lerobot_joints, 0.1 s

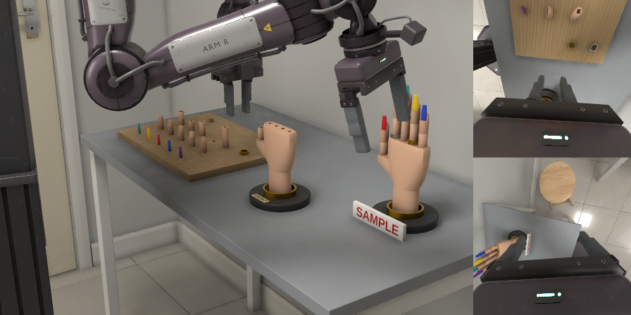R joints -3 1 17 114 13 -97 30, 449 -366 1025, 23 -8 -97, -85 -51 -16, 110. L joints 69 47 -107 97 -59 -18 62, 406 216 907, 0 0 -100, 97 25 0, 32. Torso joints 915. Base. Camera -64 -1261 1346, 28 90 -34, 95 -31 -2
{"right_j1.pos": -2.7, "right_j2.pos": 1.5, "right_j3.pos": 17.0, "right_j4.pos": 113.6, "right_j5.pos": 13.3, "right_j6.pos": -97.3, "right_j7.pos": 30.3, "right_grip.pos": 100, "left_j1.pos": 69.4, "left_j2.pos": 46.7, "left_j3.pos": -107.0, "left_j4.pos": 97.2, "left_j5.pos": -59.4, "left_j6.pos": -17.7, "left_j7.pos": 62.5, "left_grip.pos": 29, "t1.pos": 915.2, "forward.pos": 0.0, "left.pos": 0.0, "turn_left.pos": 0.0}

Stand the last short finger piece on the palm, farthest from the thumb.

{"right_j1.pos": -2.7, "right_j2.pos": 1.5, "right_j3.pos": 16.9, "right_j4.pos": 113.6, "right_j5.pos": 13.3, "right_j6.pos": -97.3, "right_j7.pos": 30.3, "right_grip.pos": 100, "left_j1.pos": 68.8, "left_j2.pos": 53.2, "left_j3.pos": -108.8, "left_j4.pos": 96.4, "left_j5.pos": -55.2, "left_j6.pos": -16.1, "left_j7.pos": 54.9, "left_grip.pos": 29, "t1.pos": 915.3, "forward.pos": 0.0, "left.pos": 0.0, "turn_left.pos": 0.0}
